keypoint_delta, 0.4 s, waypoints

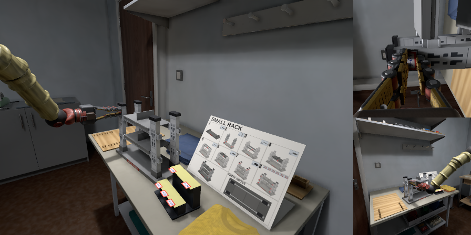R -323 252 933, 74 6 67, -5 100 -4, 14. Base. Camera 514, 0 29 96, 100 -1 0

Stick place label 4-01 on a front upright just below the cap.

R504499504500505499500496499 B500500500
